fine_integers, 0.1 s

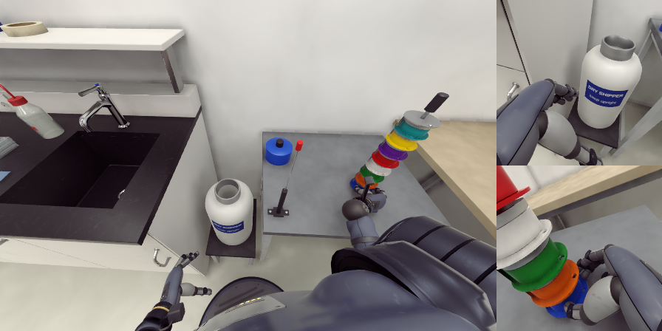R 300 -618 475, 68 -50 -53, -59 -80 0, 45, tips 15 16 124, 24 76 125, 6 77 125, -10 40 66, -21 39 59. L 261 80 432, 11 -63 -77, -98 -18 0, 96, tips 15 12 123, 21 -106 124, 4 -106 125, -13 -107 122, -28 -104 102. Base. Head -21 49. Camera 123 -28 1057, 61 -24 -75, -36 -93 0
29999,-61756,47502,23820,-7886,13289,4507,1456,1645,12420,2382,7649,12527,649,7655,12479,-984,4011,6628,-2150,3913,5935,26145,8041,43179,19982,-16675,7236,9600,1505,1199,12309,2111,-10567,12423,400,-10621,12530,-1255,-10690,12154,-2815,-10438,10222,0,0,0,-3677,8533

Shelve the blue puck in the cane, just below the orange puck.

30149,-61876,47485,23826,-7884,13291,4531,1470,1626,12423,2379,7579,12496,646,7675,12484,-988,4013,6638,-2129,3912,5913,26157,8033,43181,19982,-16675,7236,9600,1503,1198,12309,2112,-10566,12424,400,-10619,12530,-1257,-10691,12154,-2817,-10436,10223,-23,-1,2,-3675,8534
